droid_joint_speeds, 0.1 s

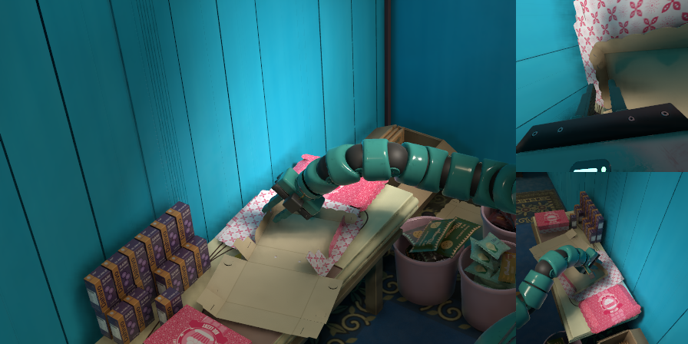R joints -44 9 29 22 39 -24 112, 765 21 43, 67 20 -72, -69 -21 -70, 24. Torso joints 127. Camera -227 1183 1296, 53 -60 -60, -79 -61 -9

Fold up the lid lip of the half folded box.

[0.22, 0.16, -0.01, -0.02, 0.52, -0.29, -1.32, 0.78, 0.000]
